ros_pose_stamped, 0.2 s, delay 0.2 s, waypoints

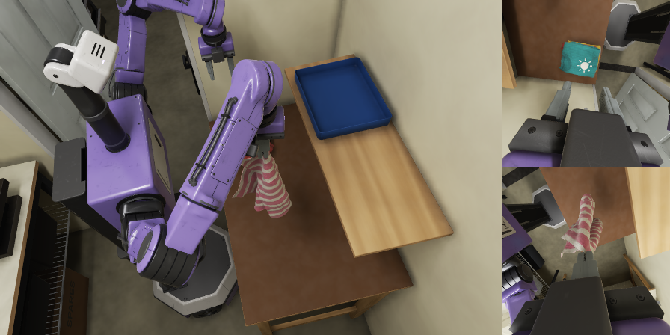R 405 -204 592, 0 1 -100, 96 -27 0, 2. L 379 172 504, 0 0 -100, -99 11 0, 51. Base. Camera 315 -627 1223, 7 52 -85, 96 -27 -8
right_pose: {position: {x: 0.4047, y: -0.2043, z: 0.5919}, orientation: {x: -0.796, y: -0.605, z: -0.004, w: 0.003}}
right_gripper: {position: 0.0020}
left_pose: {position: {x: 0.3791, y: 0.1720, z: 0.5035}, orientation: {x: 0.666, y: -0.746, z: -0.001, w: 0.002}}
left_gripper: {position: 0.0510}
base: {forward: 0.0000, left: 0.0000, turn_left: 0.000}

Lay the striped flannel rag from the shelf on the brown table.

right_pose: {position: {x: 0.4048, y: -0.2106, z: 0.5920}, orientation: {x: -0.853, y: -0.521, z: 0.000, w: 0.001}}
right_gripper: {position: 0.0000}
left_pose: {position: {x: 0.3925, y: 0.1348, z: 0.5059}, orientation: {x: 0.672, y: -0.740, z: -0.001, w: 0.002}}
left_gripper: {position: 0.0460}
